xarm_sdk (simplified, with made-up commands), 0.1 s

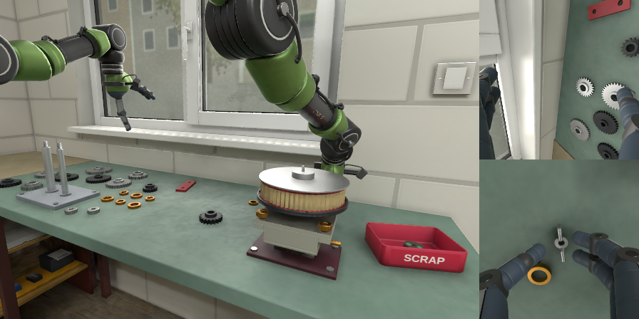R 592 -382 33, 0 0 -100, -99 -17 0, 28, tips 0 -23 145, 12 22 147, -12 22 147. L 563 260 288, 69 1 -72, -72 1 -69, 126, tips 0 75 145, 12 -74 147, -12 -74 147. Base. Camera -121 -441 315, 89 41 -21, 42 -91 2
right.set_servo_cartesian([591.7, -382.2, 33.1, -179.9, 0.2, -80.2])
right.set_gripper_position(192)
right.move_thumb(0.0, -23.3, 145.4)
right.move_index(11.5, 22.4, 146.8)
right.move_middle(-11.5, 22.0, 146.8)
left.set_servo_cartesian([562.7, 260.1, 287.8, -136.4, 1.1, -90.0])
left.set_gripper_position(850)
left.move_thumb(0.0, 75.2, 145.4)
left.move_index(11.5, -74.1, 146.5)
left.move_middle(-11.5, -74.1, 146.5)
base.move(0.0, 0.0, 0.0)

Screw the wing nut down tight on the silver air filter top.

right.set_servo_cartesian([592.1, -382.1, 18.8, -180.0, 0.3, -78.2])
right.set_gripper_position(195)
right.move_thumb(0.0, -23.2, 145.9)
right.move_index(11.5, 22.7, 146.9)
right.move_middle(-11.5, 22.4, 146.9)
left.set_servo_cartesian([562.8, 260.1, 287.8, -136.4, 1.1, -90.0])
base.move(0.0, 0.2, 0.0)
